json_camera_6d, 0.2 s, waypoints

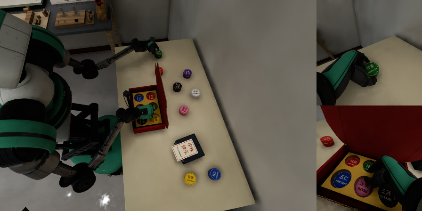R -68 15 897, -7 -2 100, 99 -12 7, 3, tips 15 34 124, 16 59 126, 6 44 65, -10 42 57, -21 41 52. L -4 -385 1098, 56 40 72, -7 89 -44, 36, tips 15 -12 124, 15 -82 126, 6 -44 74, -10 -40 67, -22 -39 60. Base. Camera 854, 1 -44 -90
{"right": {"position": [-0.068, 0.015, 0.897], "rotation": [-0.118, -0.993, -0.025, 0.991, -0.119, 0.068], "gripper": 0.003, "thumb": [0.015, 0.034, 0.124], "index": [0.016, 0.059, 0.126], "middle": [0.006, 0.044, 0.065], "ring": [-0.010, 0.042, 0.057], "little": [-0.021, 0.041, 0.052]}, "left": {"position": [-0.004, -0.385, 1.098], "rotation": [0.822, -0.200, -0.533, -0.069, 0.894, -0.442], "gripper": 0.036, "thumb": [0.015, -0.012, 0.124], "index": [0.015, -0.082, 0.126], "middle": [0.006, -0.044, 0.074], "ring": [-0.010, -0.040, 0.067], "little": [-0.022, -0.039, 0.060]}, "base": [0.000, 0.000, 0.000]}

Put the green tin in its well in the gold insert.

{"right": {"position": [-0.068, 0.023, 0.912], "rotation": [-0.118, -0.993, -0.025, 0.991, -0.120, 0.065], "gripper": 0.000, "thumb": [0.016, 0.040, 0.123], "index": [0.017, 0.053, 0.124], "middle": [0.006, 0.044, 0.064], "ring": [-0.010, 0.043, 0.057], "little": [-0.021, 0.042, 0.052]}, "left": {"position": [-0.004, -0.384, 1.099], "rotation": [0.823, -0.194, -0.534, -0.070, 0.898, -0.434], "gripper": 0.032, "thumb": [0.015, -0.014, 0.124], "index": [0.015, -0.080, 0.125], "middle": [0.006, -0.043, 0.074], "ring": [-0.010, -0.040, 0.066], "little": [-0.021, -0.039, 0.059]}, "base": [0.000, 0.000, 0.000]}
